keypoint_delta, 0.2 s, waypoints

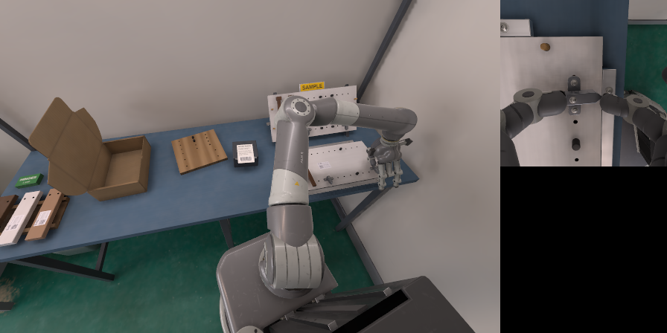R 582 695 516, 23 97 -4, 13 -7 -99, 34, tips 0 -30 158, 30 94 176, 0 28 161, -30 94 177. Base. Head -23 53. Camera 746, 0 79 61, 100 0 0

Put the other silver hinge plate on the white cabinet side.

R502504500498500485493503515t500516492i500500500m500472483r500499500 B500500500 E501500
